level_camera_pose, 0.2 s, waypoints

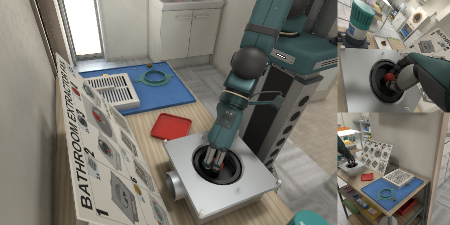R 139 414 324, 1 100 -3, -56 -2 -83, 21, tips 13 28 124, 21 65 125, 4 63 124. Base. Camera 496, 3 64 77, 100 -5 0
R535604331501600497444498417021t500500500i500500500m500500500 B500500500

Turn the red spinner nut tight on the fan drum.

R534604331519595474416502445006t505512497i499494498m500499500
